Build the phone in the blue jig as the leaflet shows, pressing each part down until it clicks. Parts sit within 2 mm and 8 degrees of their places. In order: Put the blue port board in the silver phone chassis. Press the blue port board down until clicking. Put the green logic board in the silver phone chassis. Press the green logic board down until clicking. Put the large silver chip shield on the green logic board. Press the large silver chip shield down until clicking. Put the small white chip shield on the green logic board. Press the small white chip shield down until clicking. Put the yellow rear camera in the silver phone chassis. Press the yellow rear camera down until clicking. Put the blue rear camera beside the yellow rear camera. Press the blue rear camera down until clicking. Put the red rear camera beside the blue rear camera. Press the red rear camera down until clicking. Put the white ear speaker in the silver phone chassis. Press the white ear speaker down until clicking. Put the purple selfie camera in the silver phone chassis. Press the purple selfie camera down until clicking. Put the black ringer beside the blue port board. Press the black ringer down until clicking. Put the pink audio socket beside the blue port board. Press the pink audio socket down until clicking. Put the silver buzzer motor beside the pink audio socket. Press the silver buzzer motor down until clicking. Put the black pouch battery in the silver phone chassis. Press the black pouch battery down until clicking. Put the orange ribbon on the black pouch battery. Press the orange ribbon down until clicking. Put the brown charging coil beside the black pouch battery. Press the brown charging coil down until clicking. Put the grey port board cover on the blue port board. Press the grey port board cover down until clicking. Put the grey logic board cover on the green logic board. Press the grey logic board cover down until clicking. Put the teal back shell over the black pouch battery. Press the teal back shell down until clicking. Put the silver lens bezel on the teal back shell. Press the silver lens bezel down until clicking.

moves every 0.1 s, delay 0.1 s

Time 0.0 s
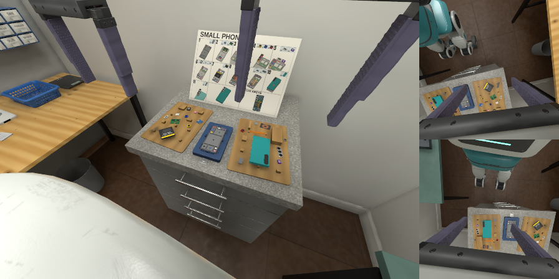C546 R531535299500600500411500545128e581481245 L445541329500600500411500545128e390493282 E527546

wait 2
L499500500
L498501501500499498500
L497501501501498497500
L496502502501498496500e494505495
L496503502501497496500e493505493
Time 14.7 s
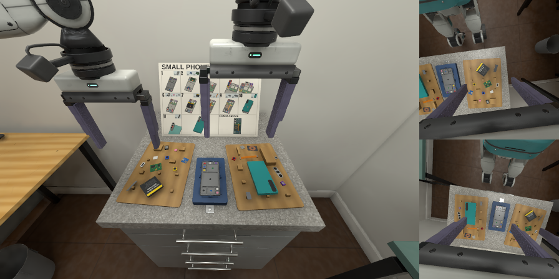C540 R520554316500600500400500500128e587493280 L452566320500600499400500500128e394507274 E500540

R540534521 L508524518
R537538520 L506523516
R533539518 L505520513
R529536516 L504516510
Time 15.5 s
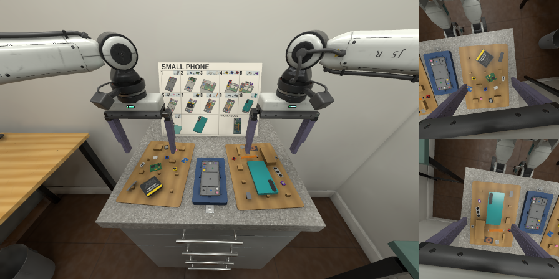C540 R549582331499600499400499500128e605510281 L457582332500600499400500501128e400514283 E500540

Re499498500
hold
R502501501500503500500 L502500500501503500460
R511504506500517500500 L510505503500517500460e508500505
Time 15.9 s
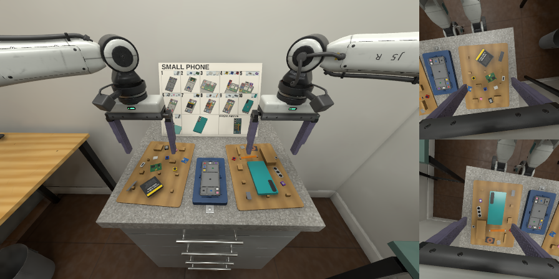C540 R549583331500600500400500500128e605509281 L457583332500600500400500500128e400514283 E500540

R522507512500532499500 L519509506500532500460e515504511
R526508514500541500500 L522510507500540500500e516509513
R525508514500546500500 L520510506500544499500e514508511
R524508513500547499500 L518509505500546499500
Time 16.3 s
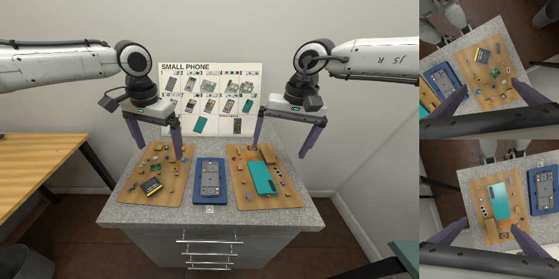C540 R557585336500600500409500542128e606510279 L463586334500600500409500542128e405516287 E500540

R523508513500546499500 L518508505501546500500
R521510512501541500500 L518508505501546500500
R518511509501533500500 L518508506500547500460e515507508
R511506505500518500500 L518509505500547500460e517506508
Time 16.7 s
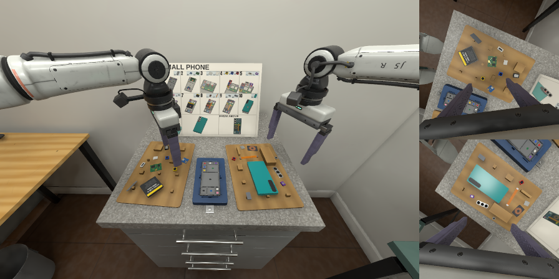C540 R567589341500600500457501590128e608511279 L472590336500600500458500591088e412521291 E500540

R503502502500505500500 L519509505500546500460e517509508
L518510505500542499460e515509507
L516511505501535499460
R500500500 L509507503501520500475
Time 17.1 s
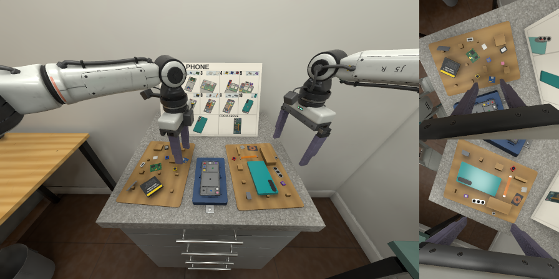C540 R570591343500600500472500596128e608512279 L480594339500600499526501596052e419524295 E500540

L503502501
L500500500500501500500
hold
hold
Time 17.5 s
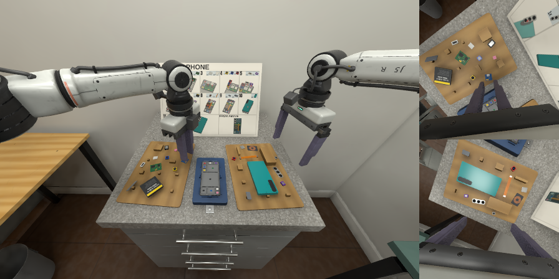C540 R570591343500600500472500596128e608512279 L482596340500600499544500590027e422525296 E500540

L494507503501499500500
L489514505501498500500
L492515504
L497513502
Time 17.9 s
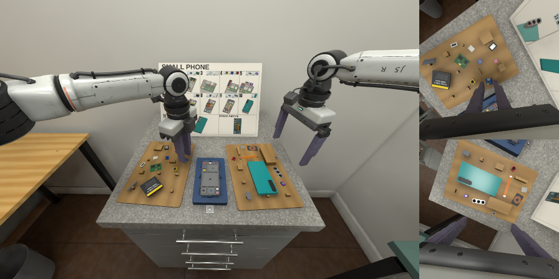C540 R570591343500600500472500596128e608512279 L479600341500600500542500591027e420527295 E500540

L500510500
L500507500
L500504500
hold
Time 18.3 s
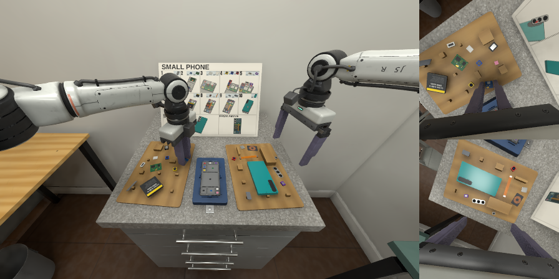C540 R570591343500600500472500596128e608512279 L479603341500600500542500591027e420529296 E500540

R500500500
hold
hold
L500501500
hold
hold
L500501500500500500493
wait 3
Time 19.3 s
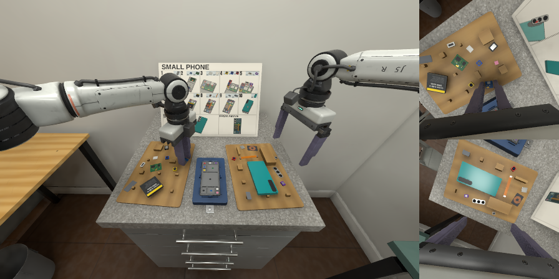C540 R570591343500600500472500596128e608512279 L479603341500600500542500591027e420530296 E500540

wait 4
L500500500
L500498500
L501491499500498500500
L501479499500494500500e500488498
L505475493500484500500e502483498
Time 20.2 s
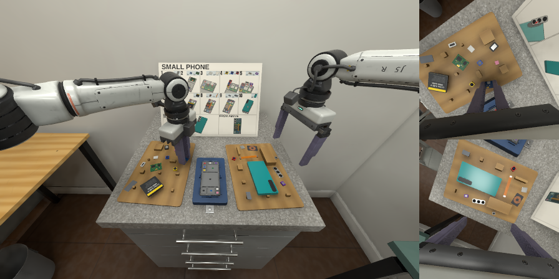C540 R570591343500600500472500596128e608512279 L479602341500600500541500591021e420529296 E500540

L512480483500470500500e502485498
L517488477500461500500e503487498
L518494475500458500500e504490499
L518499475499457500500e505491499
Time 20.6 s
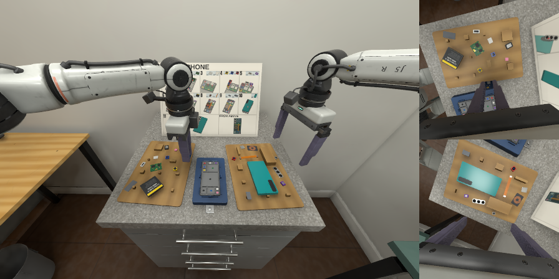C540 R570591343500600500472500596128e608512279 L484593335500600501501499600021e420522295 E500540

L517500476500456500500
L517500476500457500500
L517500477499457499500
L517501476499457499500e510489499
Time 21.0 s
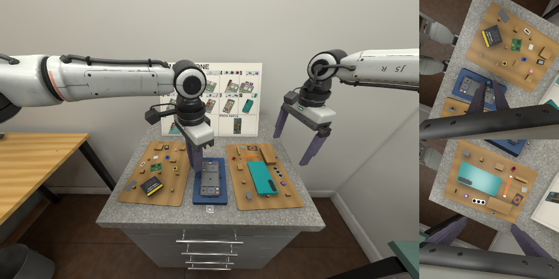C540 R570591343500600500472500596128e608512279 L492592324500600501440499580021e423518294 E500540

L518500475500457500500e513487499
L518502475500459500500e514489499
L517508477499463499500e513493500
L512510483499472499500
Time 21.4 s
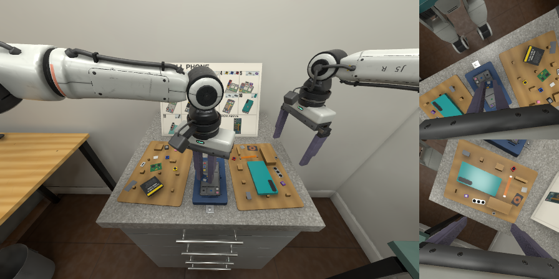C540 R570591343500600500472500596128e608512279 L500593313500600501404499527021e428513294 E500540

L505509493500486500500
L501507499
hold
hold
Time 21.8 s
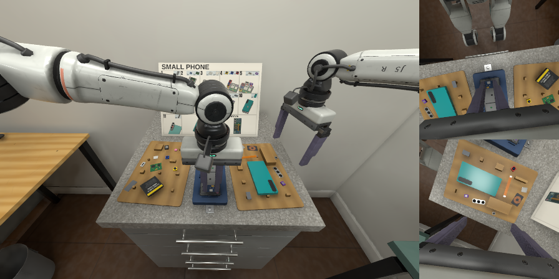C540 R570591343500600500472500596128e608512279 L503597308500600500400500501021e431513294 E500540

hold
L500502500
L500503501
L500504501
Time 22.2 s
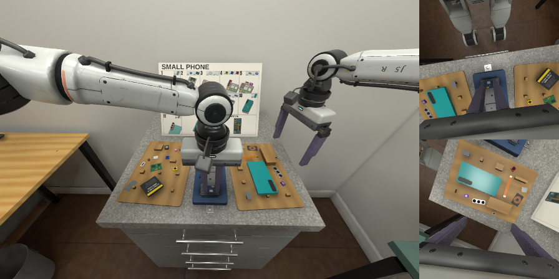C540 R570591343500600500472500596128e608512279 L503598308500600500400500501021e431513295 E500540

L500504500
L500503500
L500503500
hold
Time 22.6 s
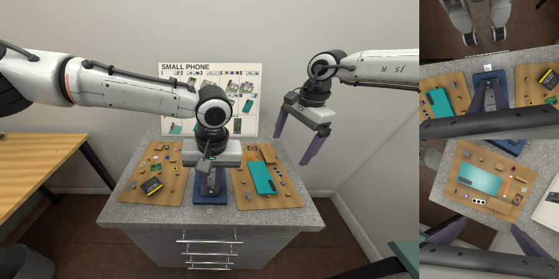C540 R570591343500600500472500596128e608512279 L503599309500600500400500501021e431514295 E500540

hold
L500501500499499500505
hold
L500501500500500500500
hold
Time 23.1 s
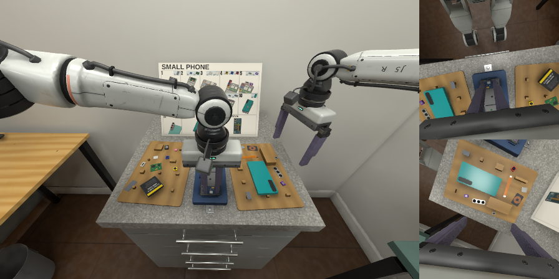C540 R570591343500600500472500596128e608512279 L503599309500600499400500501026e431514295 E500540

L500500500
L500498500
L501495500
L508496500
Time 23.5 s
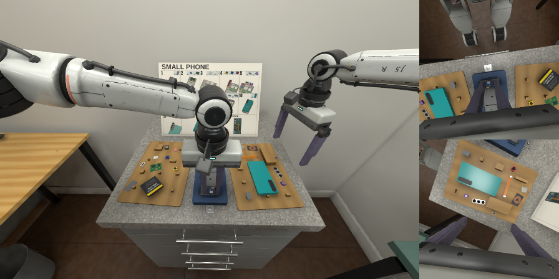C540 R570591343500600500472500596128e608512279 L503599309500600500400500501026e431514295 E500540

L515499500
L512502500
L505503500
L501506500
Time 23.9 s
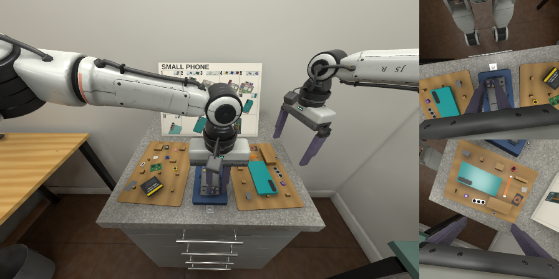C540 R570591343500600500472500596128e608512279 L507598309500600499400500501026e435514295 E500540

L500511500
L500514500
L500518500
hold
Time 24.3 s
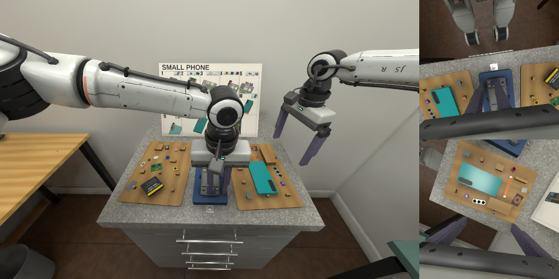C540 R570591343500600500472500596128e608512280 L508599309500600500400500501027e436515296 E500540

L500517500
L500510500
L500503500e496498499
L500499500500500498500
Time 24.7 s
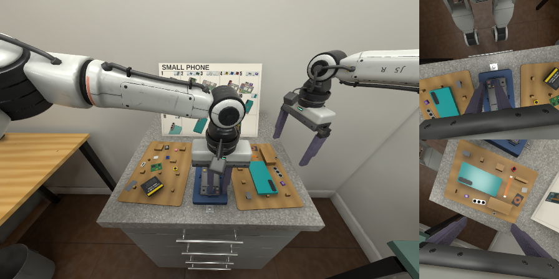C540 R570591343500600500472500596128e608512280 L508599309498600500400498501027e437515296 E500540

L500496500
L500496500
hold
hold
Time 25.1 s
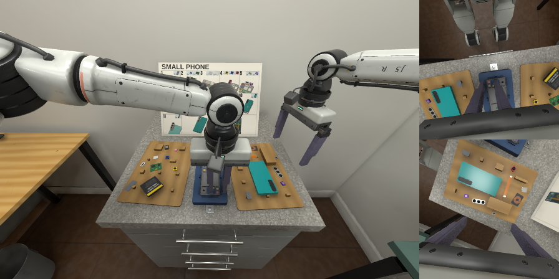C540 R570591343500600500472500596128e608512279 L508598308500600499400500501026e436514295 E500540

hold
L487492507500498500517
L473486514500496500500
L461489520500494500500
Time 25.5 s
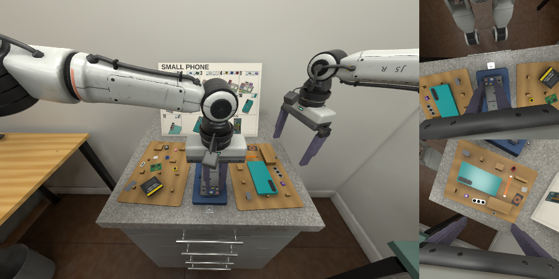C540 R570591343500600500472500596128e608512279 L504596311500600500400500498026e433513295 E500540

L454494524500493500500e464499491
L451498526500492500500e464499489
L450499525500491500500
L450500525500490501500
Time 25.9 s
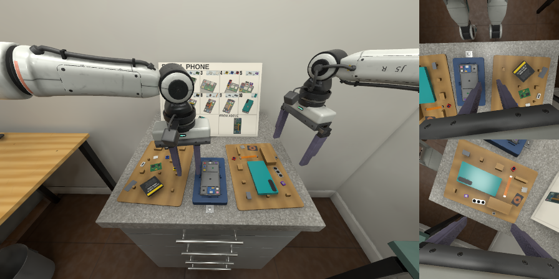C540 R570591343500600500472500596128e608512279 L483593321501600500401501487043e418513291 E500540

L450501526500491501500
L453503525500492501500
L457505522500493501500e482504491
L468506517501495500500
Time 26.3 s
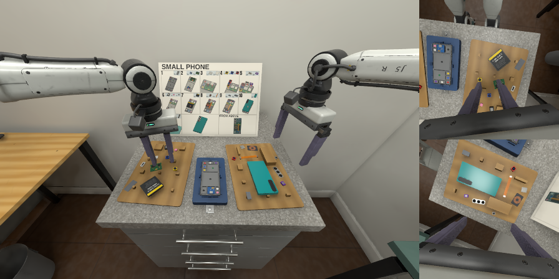C540 R570591343500600500472500596128e608512279 L462594332501600499403500474043e405516286 E500540

L480505511501497500500
L490504505
hold
hold
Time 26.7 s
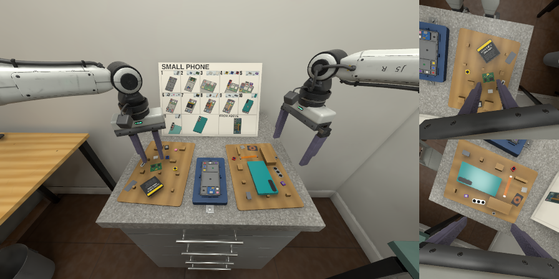C540 R570591343500600500472500596128e608512279 L454596336501600500405501470043e400518284 E500540

hold
L503507494500499501500
L505513489
L503514492
L501512498
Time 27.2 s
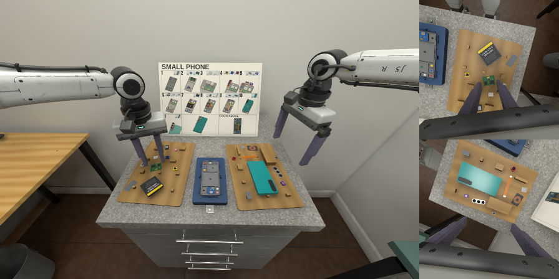C540 R570591343500600500472500596128e608512279 L455599334500600500405500469043e400518284 E500540

L500510500
L500507500
L500504500
hold
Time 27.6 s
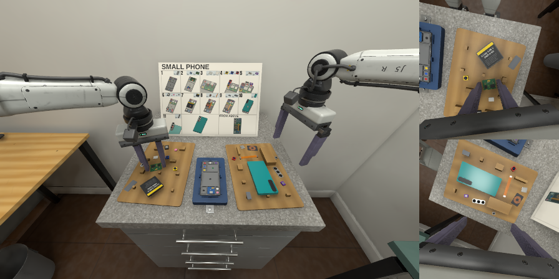C540 R570591343500600500472500596128e608512279 L455603333500600500405500469043e400520285 E500540

L500501500
hold
L500501500500500500492
hold
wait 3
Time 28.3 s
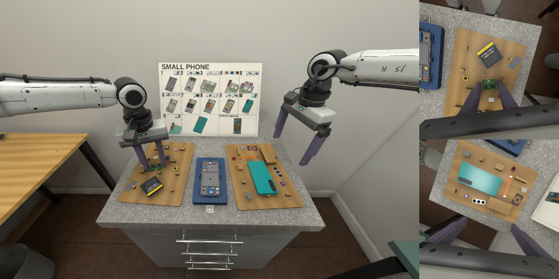C540 R570591343500600500472500596128e608512279 L455603333500600500405500469040e400520285 E500540

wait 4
L500499500
L500495500
L502484500
L508474499500502500500
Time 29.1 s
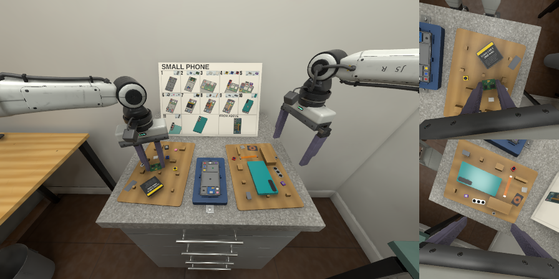C540 R570591343500600500472500596128e608512279 L455602333500600500405500469037e400520284 E500540

L528476498500505500500e519486507
L547485497500508501500e533488515
L558493496500511501500e542494519
L561498496500512500500e545498518
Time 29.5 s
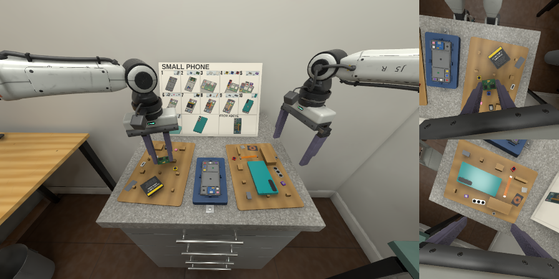C540 R570591343500600500472500596128e608512279 L467593332499600500403499476037e408515288 E500540

L561501495500512499500e547501516
L559501495500511499500e547503513
L551505496500509499500e542505509
L539509497500507499500
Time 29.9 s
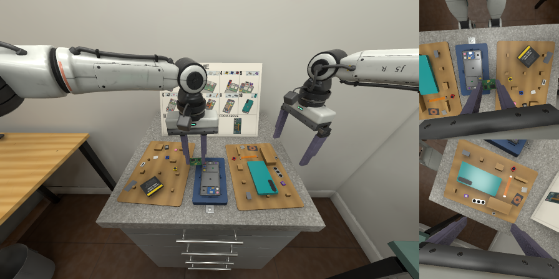C540 R570591343500600500472500596128e608512279 L494593330499600500400499494037e429515295 E500540

L521511499
L506509500
L500505500
L499502500
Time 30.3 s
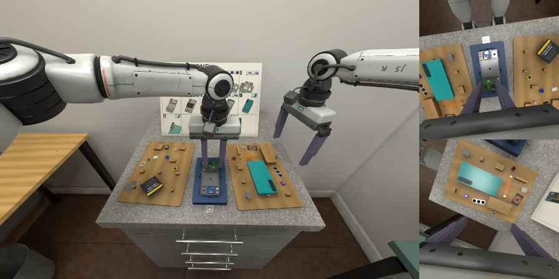C540 R570591343500600500472500596128e608512279 L505597329500600500400500500037e438518297 E500540

hold
hold
L499501501501501500500
L500503501
L500504500500501500500
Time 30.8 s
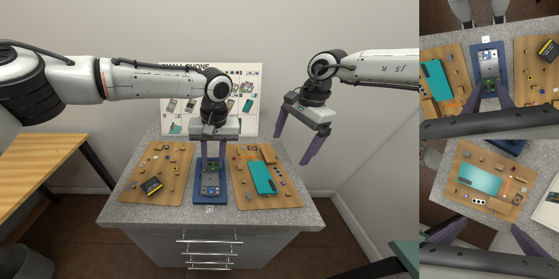C540 R570591343500600500472500596128e608512279 L504597330500600500400500501037e438518297 E500540

L500504500
L500503500
L500502500
hold
